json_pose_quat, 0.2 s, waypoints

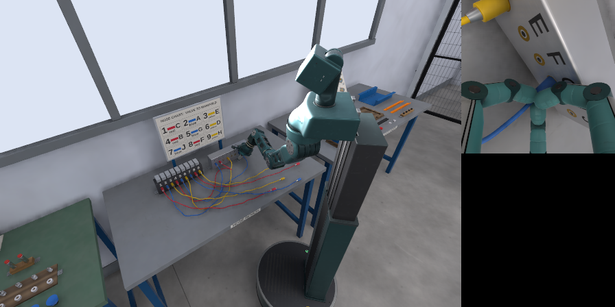R 437 -463 44, 45 -43 -78, -33 -89 31, 1, tips 0 -11 137, 4 2 131, -10 6 137. Base. Camera 143 743 1030, 23 -75 -62, -97 -23 -8
{"arm": {"position": [0.437, -0.463, 0.044], "rotation": [0.197, 0.937, -0.119, 0.263], "gripper": 0.001, "thumb": [0.000, -0.011, 0.137], "index": [0.004, 0.002, 0.131], "middle": [-0.010, 0.006, 0.137]}, "base": [0.000, 0.000, 0.000]}

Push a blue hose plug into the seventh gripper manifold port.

{"arm": {"position": [0.437, -0.464, 0.046], "rotation": [0.201, 0.935, -0.119, 0.266], "gripper": 0.000, "thumb": [0.000, 0.000, 0.128], "index": [-0.002, -0.002, 0.125], "middle": [0.006, -0.003, 0.123]}}
